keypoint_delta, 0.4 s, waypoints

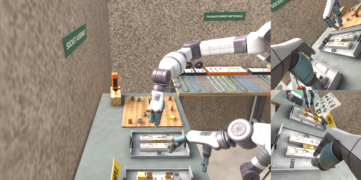R 107 650 1010, 0 100 1, -41 1 -91, 0, tips 21 44 153, 24 71 155, 9 55 91. L 203 622 708, -31 95 6, 80 30 -52, 119, tips 21 14 152, 30 -130 154, 6 -130 154. Base. Camera 1592, -1 41 91, 100 1 0

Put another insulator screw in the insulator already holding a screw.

R510503406494501502503501499t500501500i500498500m500500500 L500500500500500500500500500i500500500m500500500 B500500500
